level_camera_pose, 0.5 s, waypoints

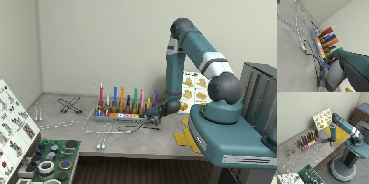R 141 631 1150, 7 95 30, -64 -19 74, 4, tips 16 33 107, 19 59 109, 7 45 63. Base. Camera 707, 4 37 93, 100 -10 0
R535658537507595530436481574004t500500500i500500500m500500500 B500500500

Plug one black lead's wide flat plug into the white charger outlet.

R531653534493599513456485588000t506526481i505474479
